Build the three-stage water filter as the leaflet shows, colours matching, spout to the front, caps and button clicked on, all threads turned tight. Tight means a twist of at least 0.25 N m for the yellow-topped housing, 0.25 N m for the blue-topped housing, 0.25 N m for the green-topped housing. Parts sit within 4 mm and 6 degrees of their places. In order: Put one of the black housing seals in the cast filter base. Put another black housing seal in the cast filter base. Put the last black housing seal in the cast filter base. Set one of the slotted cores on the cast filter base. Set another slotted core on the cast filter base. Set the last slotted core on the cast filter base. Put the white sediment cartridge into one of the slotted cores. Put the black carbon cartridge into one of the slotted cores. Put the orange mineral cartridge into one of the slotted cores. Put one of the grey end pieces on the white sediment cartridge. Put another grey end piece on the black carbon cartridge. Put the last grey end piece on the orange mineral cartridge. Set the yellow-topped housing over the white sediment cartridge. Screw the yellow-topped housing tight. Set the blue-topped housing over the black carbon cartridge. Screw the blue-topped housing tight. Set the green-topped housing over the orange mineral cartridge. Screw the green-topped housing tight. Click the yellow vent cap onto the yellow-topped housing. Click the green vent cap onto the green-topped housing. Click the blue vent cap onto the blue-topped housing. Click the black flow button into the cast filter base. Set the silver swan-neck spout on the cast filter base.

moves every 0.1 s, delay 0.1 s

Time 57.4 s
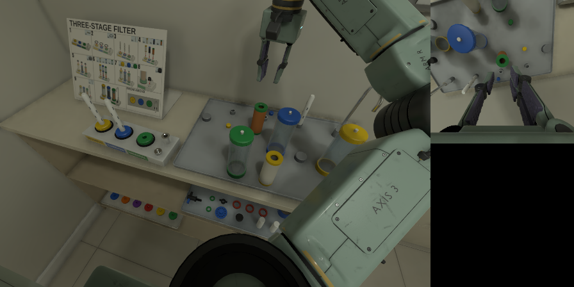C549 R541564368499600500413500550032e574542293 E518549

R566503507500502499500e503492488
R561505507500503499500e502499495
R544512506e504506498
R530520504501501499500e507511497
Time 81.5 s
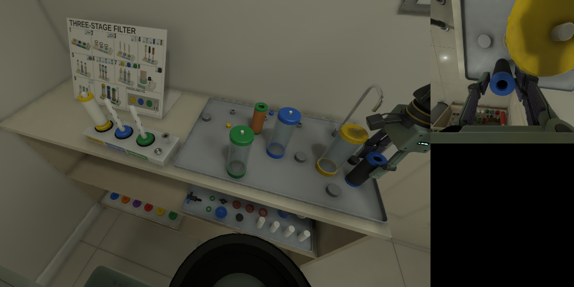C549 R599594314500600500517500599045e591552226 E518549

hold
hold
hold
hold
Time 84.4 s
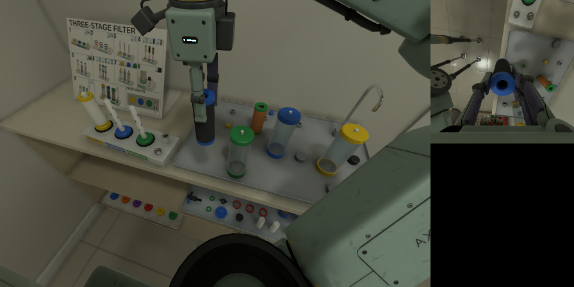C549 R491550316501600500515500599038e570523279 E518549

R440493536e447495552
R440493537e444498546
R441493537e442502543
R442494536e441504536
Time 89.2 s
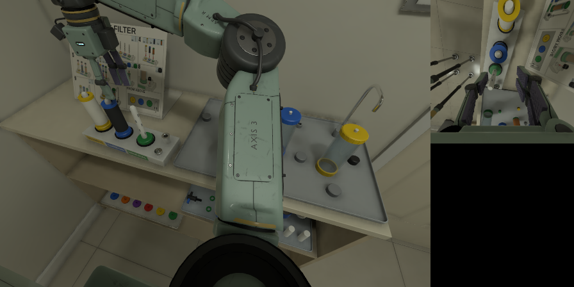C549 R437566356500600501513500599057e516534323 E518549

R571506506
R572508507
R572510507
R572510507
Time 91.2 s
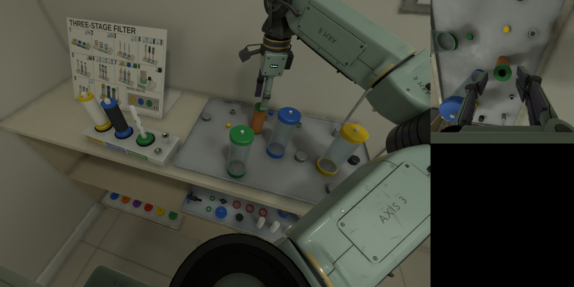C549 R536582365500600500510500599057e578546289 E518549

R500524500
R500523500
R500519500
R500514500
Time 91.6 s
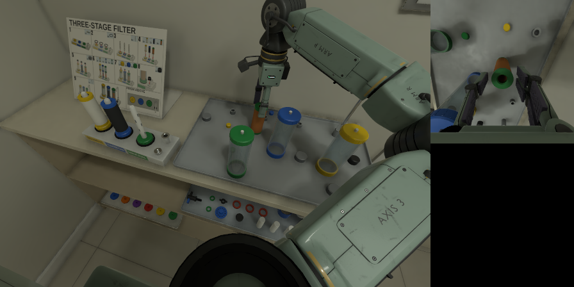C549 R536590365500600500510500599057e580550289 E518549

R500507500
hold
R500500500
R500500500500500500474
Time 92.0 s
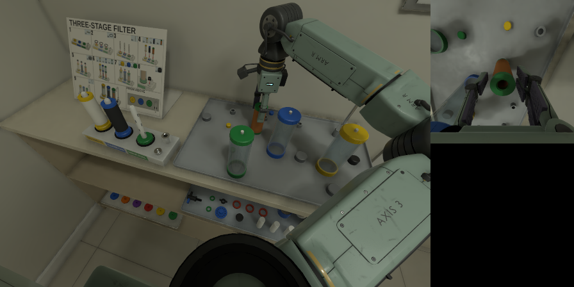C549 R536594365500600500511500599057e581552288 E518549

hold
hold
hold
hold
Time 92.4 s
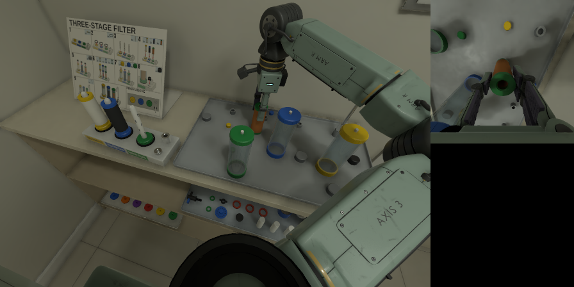C549 R536594365500600500511500599038e581552288 E518549

hold
hold
R500500500500500500491
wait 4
R497490500
R494480499
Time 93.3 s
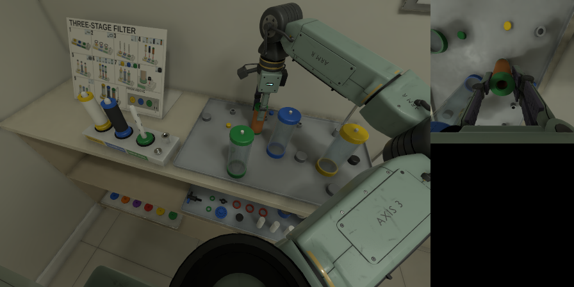C549 R536594365500600500511500599038e581552288 E518549

R484473497
R474473495
R459472493
R449471490
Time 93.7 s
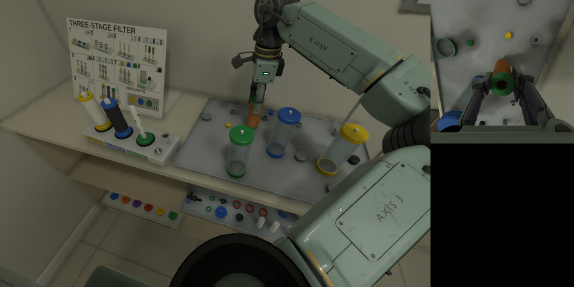C549 R530585364500600500510500599038e577547290 E518549

R441470489
R441471488
R440471489
R440470489
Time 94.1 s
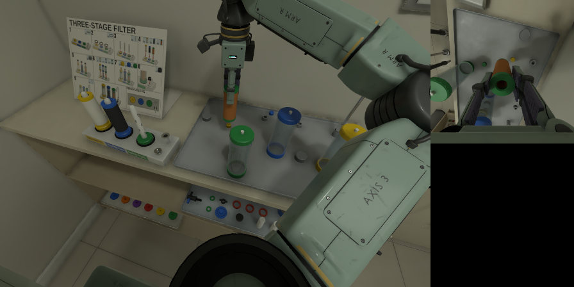C549 R508573359501600500511500599038e568538297 E518549

R440470489
R439469489e460485523
R440470489e458491525
R440471489
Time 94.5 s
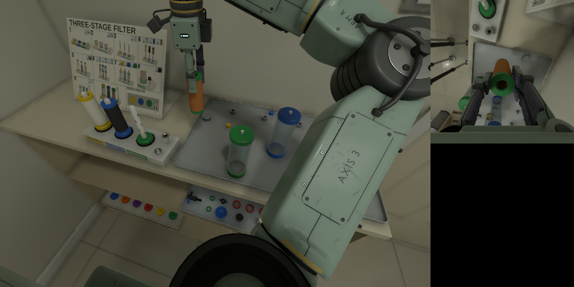C549 R486563355501600500511500599038e553529305 E518549

R441473488e451488518
R441475488e449494519
R444483490e452497516
R451492491
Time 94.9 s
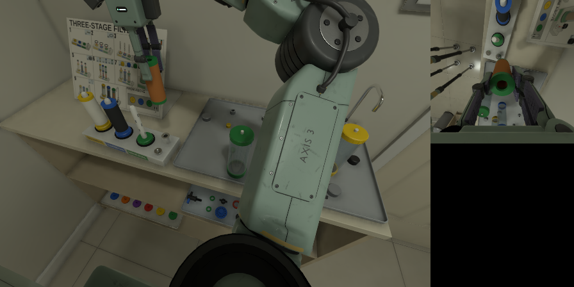C549 R459550350501600500511500599038e533526314 E518549

R466503494
R482508496
R494508499
hold
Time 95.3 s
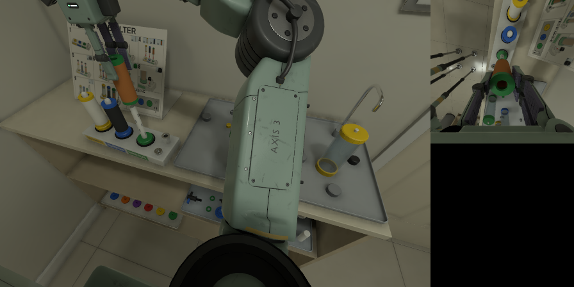C549 R444550347501600500511500599038e521525317 E518549

hold
hold
R501506500
R501513500
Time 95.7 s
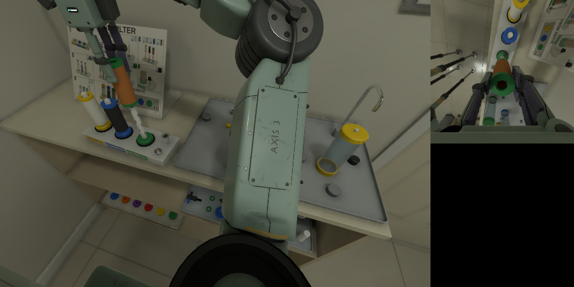C549 R443550347500600500511500599038e521525317 E518549

R501518500
R500521501
R500528500
R500536500
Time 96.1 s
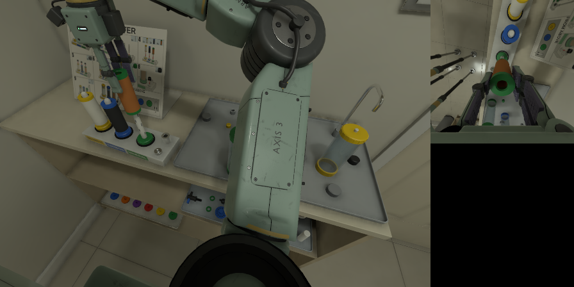C549 R444558347500600500511500599038e523528318 E518549

R500542500
R500540500
R500535499
R500529500
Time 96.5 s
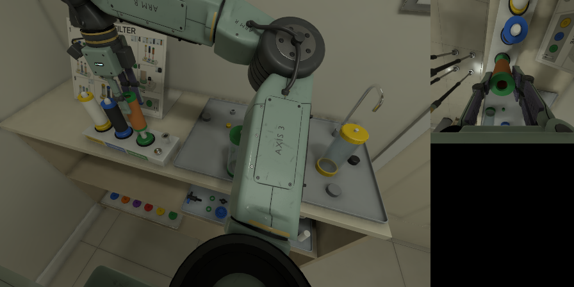C549 R444575347500600500511500599038e527534321 E518549

R500522500
R501516500
R500508500
hold
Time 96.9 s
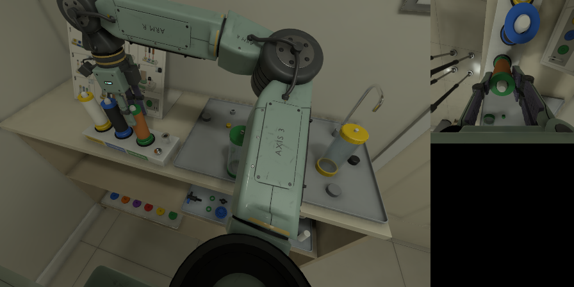C549 R444583347500600500511500599038e529539323 E518549

hold
R500501500500500500514
hold
hold
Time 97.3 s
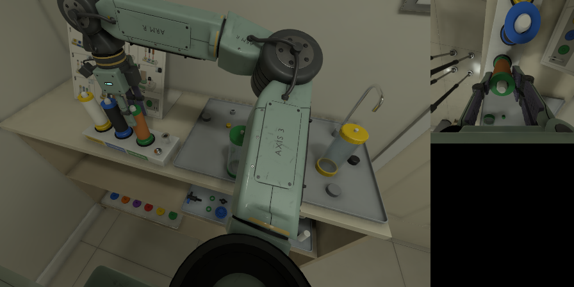C549 R443584347500600500510500599040e529539323 E518549

hold
hold
hold
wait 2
R500488500
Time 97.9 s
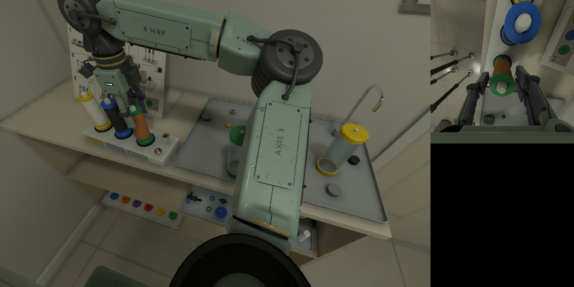C549 R444584347500600500511500599053e529539323 E518549

R501475500
R502463501
R504461503500501500500
R511469509500503500500
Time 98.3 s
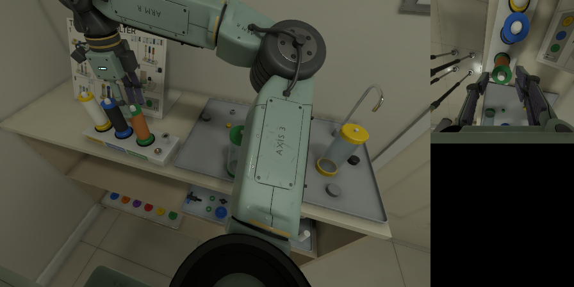C549 R444573347500600500511500599053e528535322 E518549

R521481515500505500497
R533501523500507500500
R540516529500509500500
R544528532500511500500
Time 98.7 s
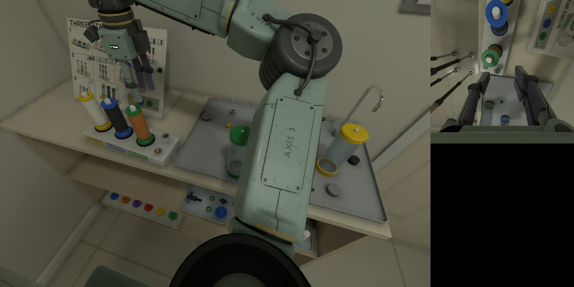C549 R454568354500600500518500598050e531533319 E518549

R545532532500511500500
R544534531500510500500
R545535532500511500500
R544534532500511499500
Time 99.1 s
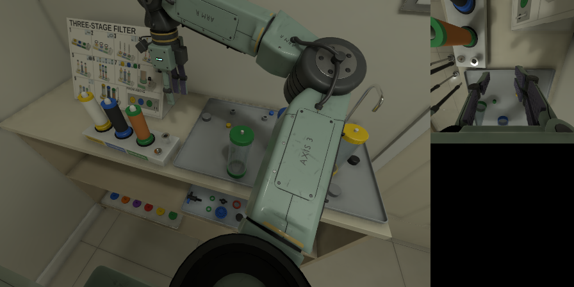C549 R472581367500600500533501594050e543540318 E518549

R544534531500510499500
R537530526501508500500
R529527521501507500500
R516523511
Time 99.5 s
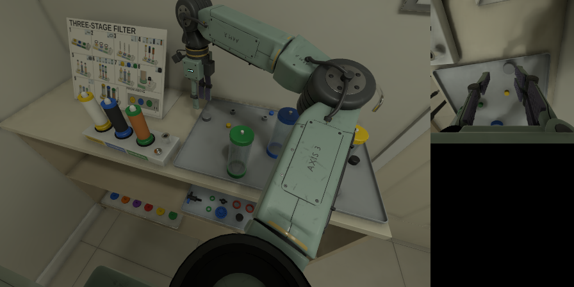C549 R489594379500600500546501589050e551547317 E518549

R506522505
R501514501
R500505500500501500500
hold
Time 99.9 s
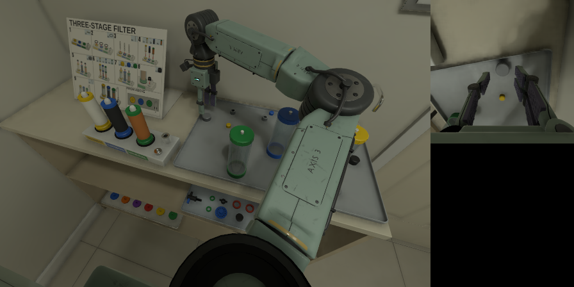C549 R491601381500600500547500588050e553552317 E518549

hold
R500508500
R500517499
R500522499
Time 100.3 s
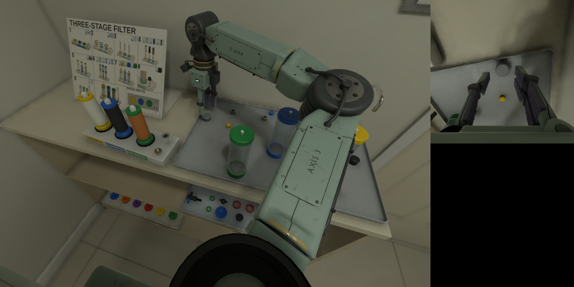C549 R491602381500600500548500588050e554552317 E518549

R500521500
R499518500
R500513500
R500507500
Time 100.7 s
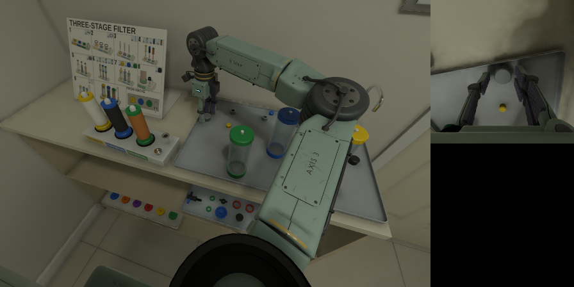C549 R491611381500600500548500588050e555556317 E518549

hold
hold
R500500500500500500476
hold
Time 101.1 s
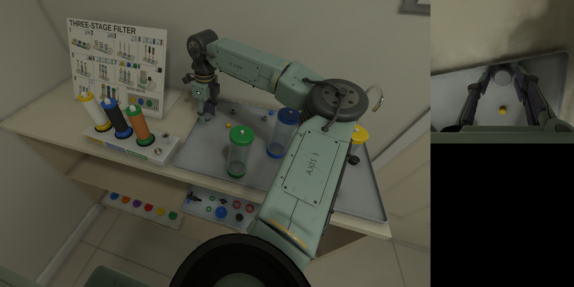C549 R491613381500600500548500588050e555557317 E518549

hold
hold
hold
hold
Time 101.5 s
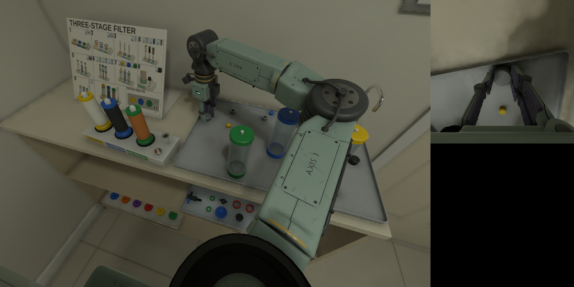C549 R491613381500600500548500588034e555557317 E518549

hold
hold
R499489500
R496478499
R486469497
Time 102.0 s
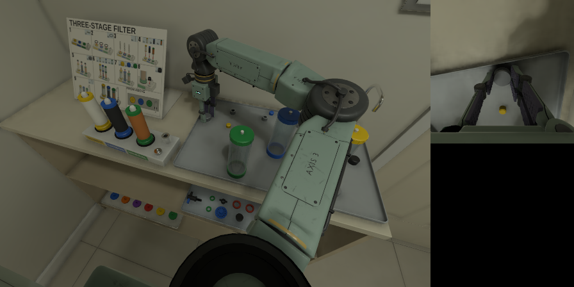C549 R491611381500600500548500588033e555556317 E518549

R475469495500499500500
R460468492
R450467490
R444468488
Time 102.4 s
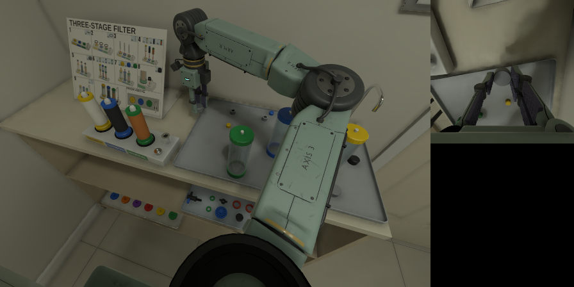C549 R482599379500600500547500588033e548550319 E518549

R442468488500499500500
R444469489
R445469489500499500500
R442468488
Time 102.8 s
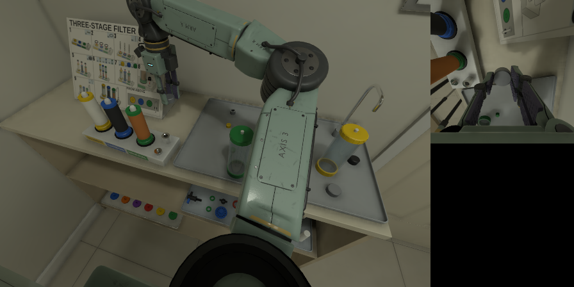C549 R462587375500600500547500588033e532543324 E518549

R443469488
R443470488500499500500
R442471488
R439477487501499500500
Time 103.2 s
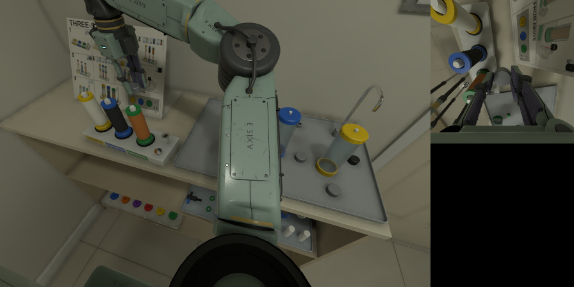C549 R436573370500600499546501589033e510537325 E518549

R440484488
R445492489501499501500
R455498491
R470506494
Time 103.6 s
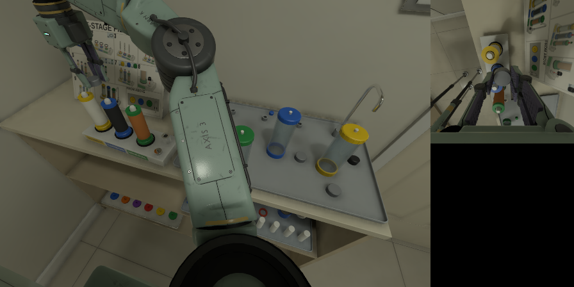C549 R412565364501600499545500589033e485535322 E518549

R483510497
R494509500500500500500
hold
R500500500
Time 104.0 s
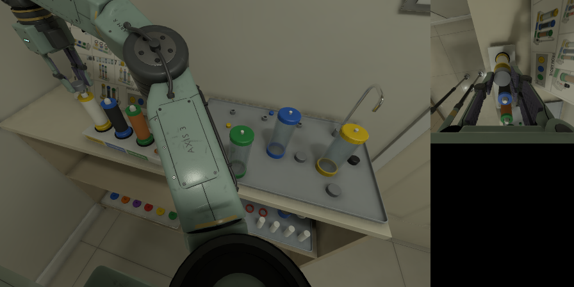C549 R403568363500600500545500590033e477537320 E518549

hold
R500501500
R500507500
R500512500
R500515500
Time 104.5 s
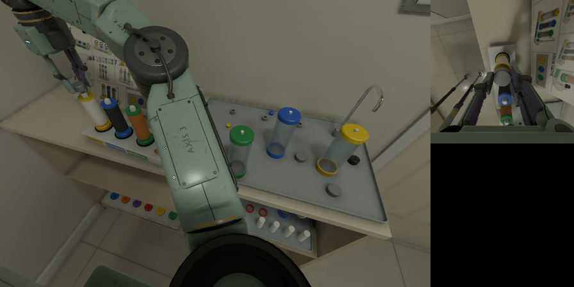C549 R403569363500600500544500590033e478537321 E518549

R500514500
R500509499
hold
R500501500
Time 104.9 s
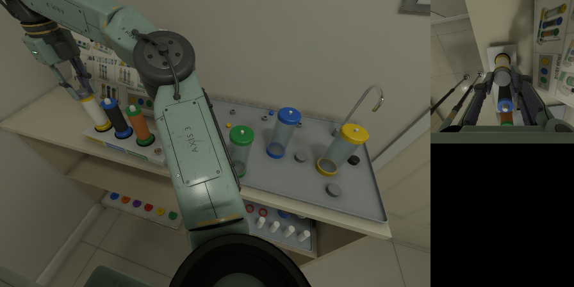C549 R403574363500600500545500590033e480539322 E518549

hold
R500501500500500500511
hold
hold
